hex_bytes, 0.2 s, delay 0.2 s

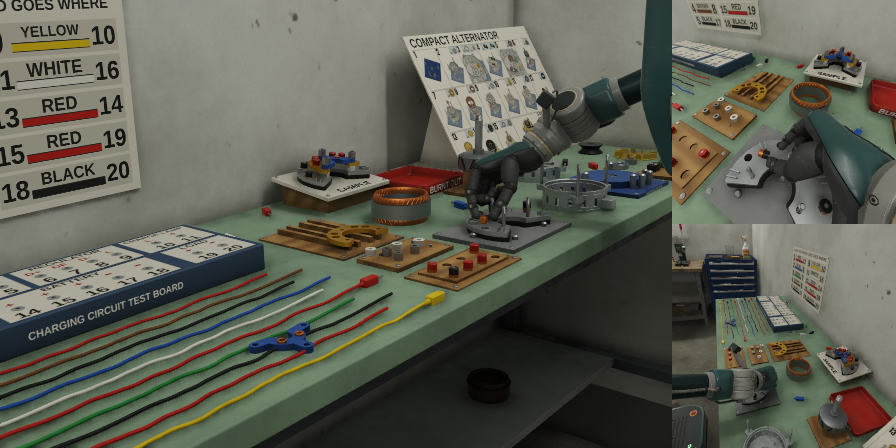R 233 343 1282, -30 81 -50, -86 0 51, 9, tips 25 29 125, 17 61 125, 6 44 74, -10 40 66, -21 39 59. Base. Camera 368, -1 27 96, 100 4 0

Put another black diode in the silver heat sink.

800800800800800800FFF7FE8167FD800800800800800800800800800800800800800800800
